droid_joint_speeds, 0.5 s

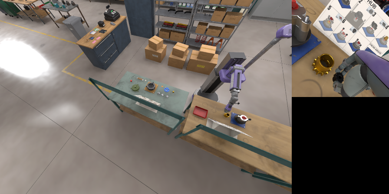R joints 10 80 18 -5 -44 9, 646 -96 75, 0 1 -100, 96 -28 0, 19, tips 14 30 121, 24 63 122, 6 65 123, -8 29 65, -17 31 57. Torso joints 711. Base. Camera 1362 -1116 1626, -45 -16 -88, -17 98 -9

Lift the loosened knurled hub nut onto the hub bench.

[-0.02, -0.16, 0.010, -0.43, 0.03, 0.74, 0.95, 0.000, 0.000, 0.000, 0.000, 0.000, 0.000, 0.000, 0.000, 0.000, 0.000, 0.000, 0.000, 0.000, 0.000, 0.000, 0.000, 0.000, 0.000, 0.000]
